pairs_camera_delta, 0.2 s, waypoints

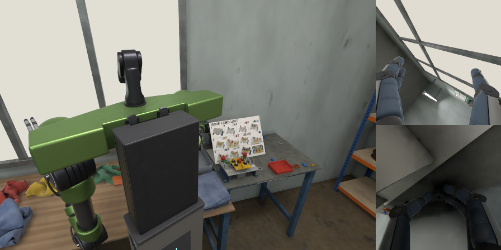R 240 146 1682, 32 66 68, -92 4 39, 21, tips 0 -20 144, 12 18 146, -12 19 146. L -735 22 957, -59 -79 20, -45 52 73, 126, tips 0 75 145, 12 -74 147, -12 -74 147. Base. Camera 924, -1 -89 -45

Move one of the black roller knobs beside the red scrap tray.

R: position x=+0 y=+0 z=+0 rotation rx=+0.1 ry=+0.1 rz=+0.1 grip=-15 thumb thumb_x=+0 thumb_y=+7 thumb_z=-2 index index_x=+0 index_y=-5 index_z=-2 middle middle_x=+0 middle_y=-7 middle_z=-2 | L: index index_x=+0 index_y=+0 index_z=+0 middle middle_x=+0 middle_y=+0 middle_z=+0 | base forward=+0 left=+0 turn_left=+0.0
